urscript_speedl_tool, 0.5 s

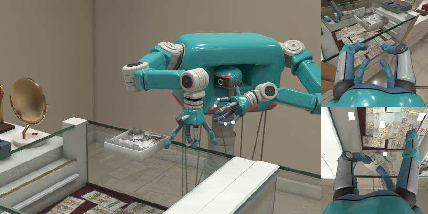R 115 632 1594, 0 100 -1, -24 1 97, 21, tips 0 -18 111, 82 0 119, 0 16 111, -82 0 119. L 222 615 1840, -87 35 -36, -50 -66 57, 44, tips 0 29 123, 29 0 124, 0 -29 123, -28 0 123. Camera 1640, 1 30 95, 100 -3 0

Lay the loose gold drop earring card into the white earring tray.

speedl(in_tool([0.104, 0.099, -0.026, 0.00, 0.00, 0.65]), a=5) # right
rq_move(242) # right
set_thumb([0.000, 0.000, 0.000]) # right
set_index([-0.015, 0.000, 0.007]) # right
set_middle([0.000, 0.000, 0.000]) # right
set_ring([0.008, 0.000, 0.004]) # right
speedl(in_tool([0.000, 0.000, 0.000, 0.00, 0.00, 0.00]), a=5) # left
rq_move(165) # left
set_thumb([0.000, 0.000, 0.000]) # left
set_index([0.000, 0.000, 0.000]) # left
set_middle([0.000, 0.000, 0.000]) # left
set_ring([0.000, 0.000, 0.000]) # left
